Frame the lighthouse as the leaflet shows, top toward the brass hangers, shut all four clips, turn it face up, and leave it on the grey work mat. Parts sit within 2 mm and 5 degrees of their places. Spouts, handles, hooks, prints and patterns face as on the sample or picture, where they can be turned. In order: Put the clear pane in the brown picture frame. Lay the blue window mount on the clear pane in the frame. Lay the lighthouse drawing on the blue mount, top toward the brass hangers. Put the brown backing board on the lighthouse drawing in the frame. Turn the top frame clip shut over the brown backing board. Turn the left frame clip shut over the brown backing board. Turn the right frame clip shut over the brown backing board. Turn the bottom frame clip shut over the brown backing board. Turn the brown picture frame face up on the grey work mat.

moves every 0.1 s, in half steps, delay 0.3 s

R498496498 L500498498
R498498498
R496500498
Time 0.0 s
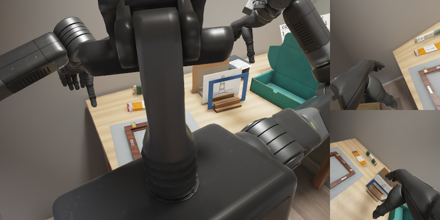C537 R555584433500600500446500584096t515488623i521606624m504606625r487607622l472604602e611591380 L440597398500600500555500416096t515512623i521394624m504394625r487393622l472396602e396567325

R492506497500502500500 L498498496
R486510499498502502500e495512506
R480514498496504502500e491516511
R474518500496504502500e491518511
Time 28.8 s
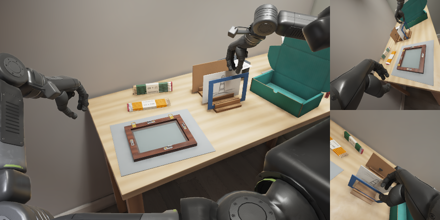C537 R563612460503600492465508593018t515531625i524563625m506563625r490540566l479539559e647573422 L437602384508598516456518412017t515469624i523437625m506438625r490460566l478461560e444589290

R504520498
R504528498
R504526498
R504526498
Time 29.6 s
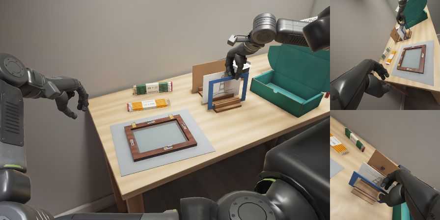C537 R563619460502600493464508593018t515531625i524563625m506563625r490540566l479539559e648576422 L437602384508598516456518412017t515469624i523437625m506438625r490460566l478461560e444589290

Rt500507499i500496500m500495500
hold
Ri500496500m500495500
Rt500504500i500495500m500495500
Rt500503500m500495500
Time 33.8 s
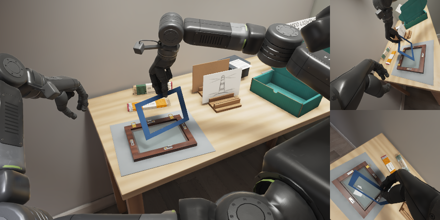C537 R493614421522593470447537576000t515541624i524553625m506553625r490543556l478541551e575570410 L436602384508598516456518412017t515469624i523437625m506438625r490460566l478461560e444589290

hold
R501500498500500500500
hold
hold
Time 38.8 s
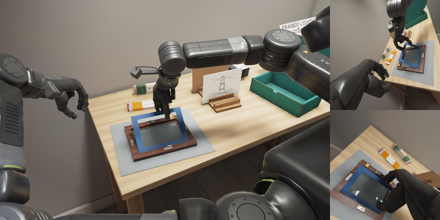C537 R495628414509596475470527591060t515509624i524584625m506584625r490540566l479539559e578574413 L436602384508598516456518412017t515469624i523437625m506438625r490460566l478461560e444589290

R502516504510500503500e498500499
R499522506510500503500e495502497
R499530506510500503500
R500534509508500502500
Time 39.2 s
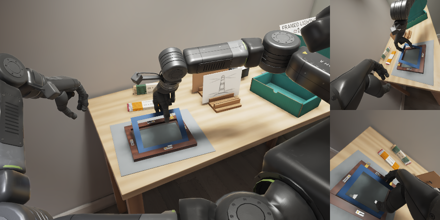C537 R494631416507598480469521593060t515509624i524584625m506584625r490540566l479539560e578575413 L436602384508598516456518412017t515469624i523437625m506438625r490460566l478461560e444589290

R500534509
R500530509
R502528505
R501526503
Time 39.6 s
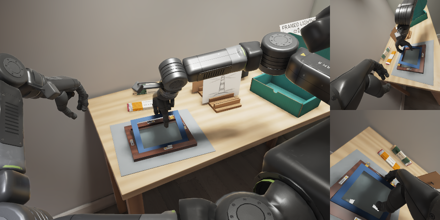C537 R494638417505599486469515594060t515509624i524584625m506584625r490540566l479539560e578576413 L436602384508598516456518412017t515469624i523437625m506438625r490460566l478461560e444589290

R501522503
R499512506
R499504511
R498496515
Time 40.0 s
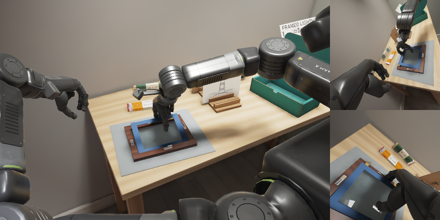C537 R493643419505599486469515594060t515509624i524584625m506584625r490540566l479539560e577580414 L436602384508598516456518412017t515469624i523437625m506438625r490460566l478461560e444589290

R498492515
R498478512
R500468509
R500472504
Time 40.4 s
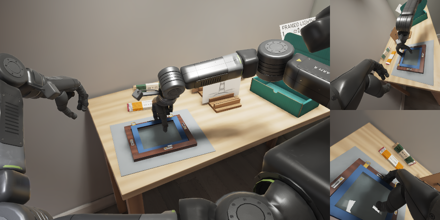C537 R492645421505599486469515594060t515509624i524584625m506584625r490540566l479539560e577582413 L436602384508598516456518412017t515469624i523437625m506438625r490460566l478461560e444589290

R503486502
hold
hold
R503498499
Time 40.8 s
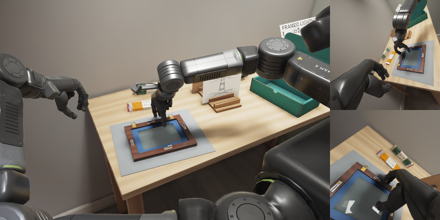C537 R492640423505599486469515594060t515509624i524584625m506584625r490540566l479539560e577580413 L436602384508598516456518412017t515469624i523437625m506438625r490460566l478461560e444589290

hold
R505498498t500504500i500497500m500497500
R519492499t500509500i500491500m500492500e515486506
R539482504t500513500i500487500m500488500e536482518
R566470510501500503500t500511500i500488500m500488500e560476532
R586464514500500504500t500510500i500488500m500488500e581476539
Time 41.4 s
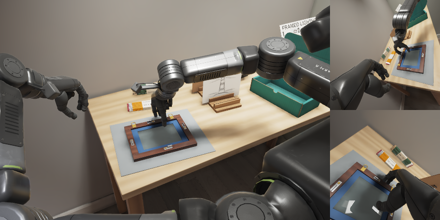C537 R492640423505599486469515594057t515511624i524583625m506583625r490540566l479539560e577580413 L436602384508598516456518412017t515469624i523437625m506438625r490460566l478461560e444589290

R600458522501500507500t500509500i500490500m500490500e601474541
R603456529501500507500t500508500i500496500m500495500e607476535
R602458535499500506500t500503500i500497500m500496500e606482528
R599458540499500506500t500503500e610486521
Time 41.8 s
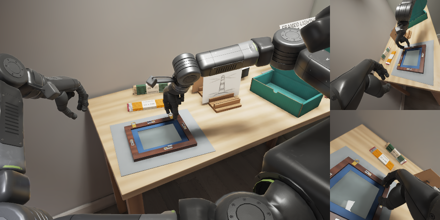C537 R505635425503599487468514594029t515524624i524568625m506568625r490540566l479539560e588576419 L436602384508598516456518412017t515469624i523437625m506438625r490460566l478461560e444589290

R596458545499500506500t500502499i499497500m500497499l500500499e605490514
R596458550501498507500t500501500i500499500m500499500l501500500e609490507
R594460553501498507500t500502500i499499500m500498500l500500499
R592462557501500507500t501506499i500497499m500497499r500500498l500500498
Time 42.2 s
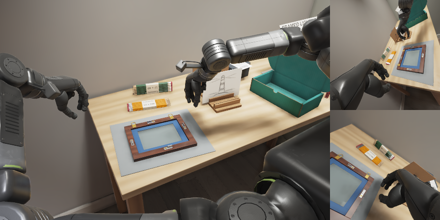C537 R524627432498599487468512594019t515530624i524563625m506563625r490540566l479539560e609571425 L436602384508598516456518412017t515469624i523437625m506438625r490460566l478461560e444589290

R589462562501500507500t500500501i500501500m500501500r499500500l500500501
R587464565501500507500t500499500i500501500r500500501l500500501
R585466569501498507500e582504482
R585468573501500507500
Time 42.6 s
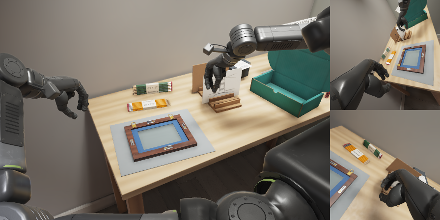C537 R541620443493599487467510594012t515533624i523561625m506560625r490540565l479539558e631571425 L437602384508598516456518412017t515469624i523437625m506438625r490460566l478461560e444589290

R580470578501500507500
R576476580501500507500
R568484580501498507500
R561490576502498508500
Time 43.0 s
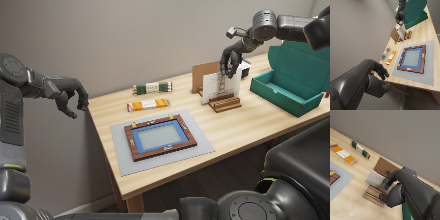C537 R557613456488599487466508594017t515531624i523563625m506563625r490540566l479539560e647572422 L437602384508598516456518412017t515469624i523437625m506438625r490460566l478461560e444589290

R544500557501500507500
R526508535
R510510515
R503506506502500501500
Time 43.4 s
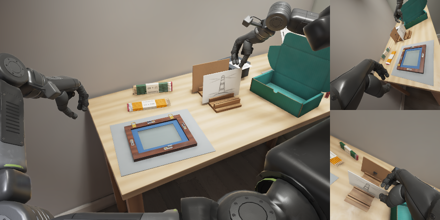C537 R570611472484598488464506593017t515531624i523563625m506563625r490540566l479539560e656575419 L437602384508598516456518412017t515469624i523437625m506438625r490460566l478461560e444589290

hold
R503500499
hold
hold
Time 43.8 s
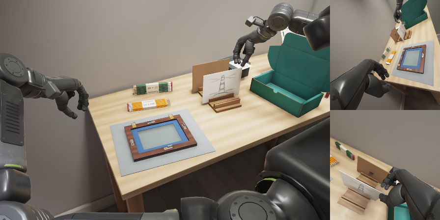C537 R572613475482598487465506593017t515531624i523563625m506563625r490540566l479539560e657577419 L437602384508598516456518412017t515469624i523437625m506438625r490460566l478461560e444589290

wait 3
R499498497
hold
R499498497
hold
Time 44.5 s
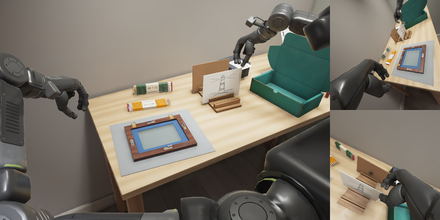C537 R572613475482598488465505593017t515531624i523563625m506563625r490540566l479539560e657577419 L437602384508598516456518412017t515469624i523437625m506438625r490460566l478461560e444589290

hold
R499508497
R498518496
R496526495e496502502
R496526495
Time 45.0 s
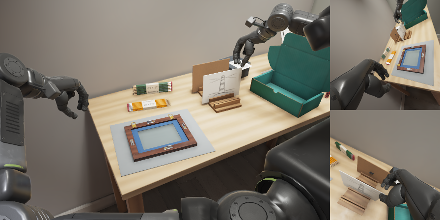C537 R572613475482598488465505593017t515531624i523563625m506563625r490540566l479539560e657577419 L437602384508598516456518412017t515469624i523437625m506438625r490460566l478461560e444589290

R496524495
R498520495
R500512496
hold
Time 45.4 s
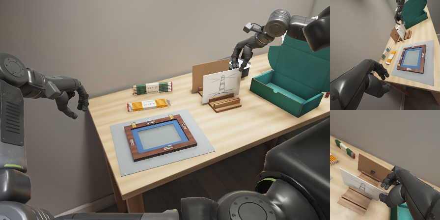C537 R571618474482598488465505593017t515531624i523563625m506563625r490540566l479539560e657578419 L437602384508598516456518412017t515469624i523437625m506438625r490460566l478461560e444589290

hold
Rt500502500i500498500m500497500
Rt500504500i500496500m500495500
hold
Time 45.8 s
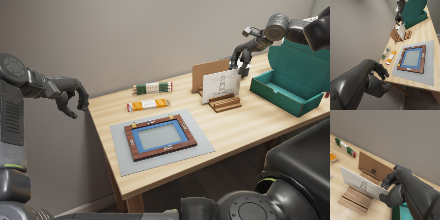C537 R570620474482598488465505593017t515531624i523563625m506563625r490540566l479539560e657579419 L437602384508598516456518412017t515469624i523437625m506438625r490460566l478461560e444589290

Rt500504500i500496500m500495500
Rt500503500i500496500m500495500
Rt500503500i500496500m500495500
Rt500503500i500496500m500495500
Rt500503500i500496500m500496500
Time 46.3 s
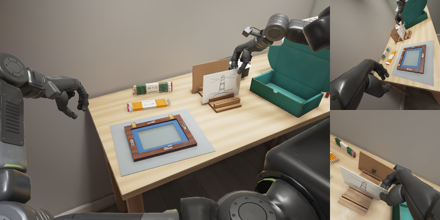C537 R570620474482598488465505593008t515535624i523559625m506558625r490540566l479539560e657579419 L437602384508598516456518412017t515469624i523437625m506438625r490460566l478461560e444589290

Rt500504500i500496500
Rt500502499i500499500m500498499
Rt501508497i499498498m499496497r500500498l500500498
Rt501514494i498495497m499493496r500500497l501500497
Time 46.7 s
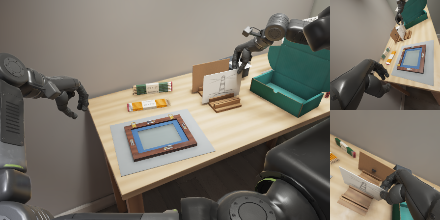C537 R570620474482598488465505593001t515538624i524554625m506552626r490540566l479539560e657579419 L437602384508598516456518412017t515469624i523437625m506438625r490460566l478461560e444589290

Rt501515494m499493496
Ri499494498r500500497l501501497
Rt501513495r500500497
Rl500500498
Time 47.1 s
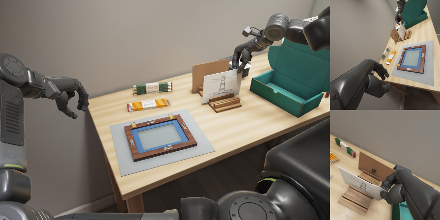C537 R570620474482598488465505593000t515539624i523553625m506552625r490540565l479539558e657579419 L437602384508598516456518412017t515469624i523437625m506438625r490460566l478461560e444589290

Rr500500497l500500498
hold
R502488501r500500497l500501498 L507496499
R502472501 L514496503
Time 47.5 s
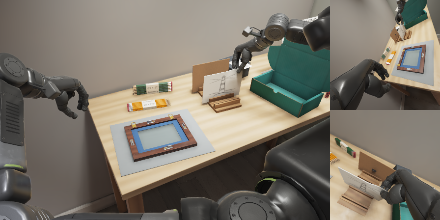C537 R570620474482598488465505593000t515540623i523553625m506552625r490540561l479540555e657579419 L437602384508598516456518412017t515469624i523437625m506438625r490460566l478461560e444589290

R500454500 L526494508500502500500
R497444498r499501498l500501498 L535492511
R488446493501492498500 L547488515499508502500
R473458482501478498500 L555486520497512501500
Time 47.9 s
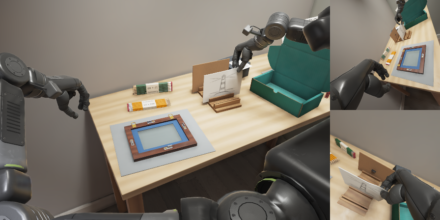C537 R570619474482598488465505593000t515540623i523553625m506552625r491540558l479540553e657578419 L438602384508598516456518412017t515469624i523437625m506438625r490460566l478461560e444589290

R459472475502466501500r500502499 L562486524496516502500
R450480467501462503500e473490510 L564486525496518502500e503488536
R444486461502460501500 L567486524496520502500
R440488457502460501500 L568484522496520502500
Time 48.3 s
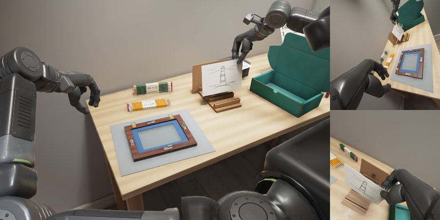C537 R568609473484598487459505591000t515540623i523553625m506552625r490541557l478541551e655575420 L446600387508599515452517414017t515469624i523437625m506438625r490460566l478461560e444589293

R438492456502460501500 L568486522496520502500
R437494457499460502500 L565486523498520503500
R435494456501460503500 L567488524496522502500
R435496456501460503500e449500513 L565488523496522502500
